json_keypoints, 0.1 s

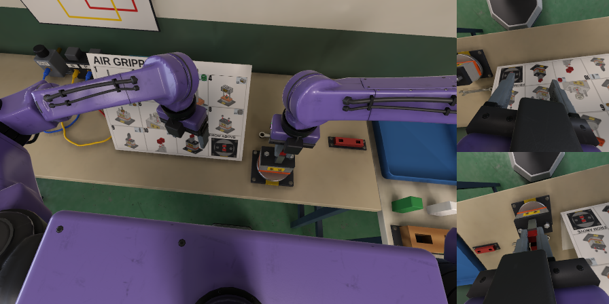R 356 -108 167, 0 0 -100, 3 100 0, 18. L 368 131 173, 0 0 -100, 30 95 0, 70. Base. Head 6 66. Camera 109 6 678, 41 4 -91, 10 -99 0
{"right": {"points": [355.8, -107.3, 286.9, 355.2, -126.7, 167.0, 356.3, -88.8, 166.8]}, "left": {"points": [367.8, 131.1, 293.5, 381.2, 174.5, 173.6, 354.0, 88.4, 173.4]}, "base": [0.0, 0.0, 0.000], "head": [0.102, 1.150]}

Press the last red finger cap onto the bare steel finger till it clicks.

{"right": {"points": [356.8, -107.2, 286.8, 356.1, -133.6, 166.9, 357.7, -81.7, 166.7]}, "left": {"points": [367.9, 131.0, 293.4, 381.3, 174.4, 173.6, 354.2, 88.3, 173.3]}}
